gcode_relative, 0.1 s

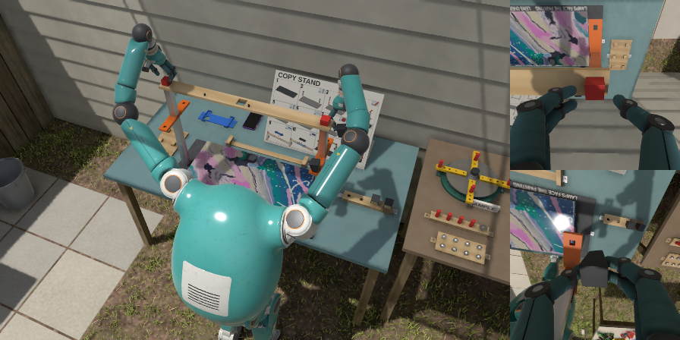R 560 -237 1134, -21 -5 -98, 22 -97 0, 25, tips 0 -22 144, 12 20 146, -12 21 146. L 473 503 1271, 26 -1 -96, 6 100 0, 52, tips 0 35 146, 12 -35 147, -12 -34 147. Base. Camera -724 -465 2346, 59 29 -75, 39 -92 -4

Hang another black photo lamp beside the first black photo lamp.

T1 G91 G1 X-0.1 Y12.1 Z-2.0 A0.2 B-1.3 C-3.1 S10.8
T2 G91 G1 X0.0 Y0.0 Z0.0 A0.0 B0.0 C0.0 S52.5
